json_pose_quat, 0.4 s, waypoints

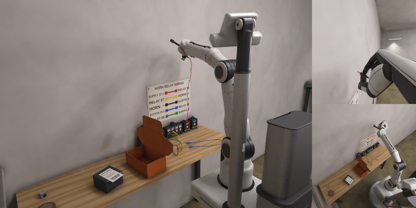R 759 -268 632, 74 -28 -62, 9 -86 50, 0, tips 26 53 154, 26 78 156, 9 64 89, -14 62 79, -31 59 72. Base. Camera -524 767 761, 83 -48 -28, -52 -85 -5
{"arm": {"position": [0.759, -0.268, 0.632], "rotation": [0.219, 0.887, 0.147, 0.380], "gripper": 0.000, "thumb": [0.026, 0.053, 0.154], "index": [0.026, 0.078, 0.156], "middle": [0.009, 0.064, 0.089], "ring": [-0.014, 0.062, 0.079], "little": [-0.031, 0.059, 0.072]}, "base": [0.000, 0.000, 0.000]}

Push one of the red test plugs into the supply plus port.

{"arm": {"position": [0.759, -0.270, 0.629], "rotation": [0.221, 0.888, 0.145, 0.377], "thumb": [0.028, 0.077, 0.139], "index": [0.031, 0.056, 0.141], "middle": [0.009, 0.064, 0.088], "ring": [-0.015, 0.062, 0.078], "little": [-0.031, 0.059, 0.071]}}
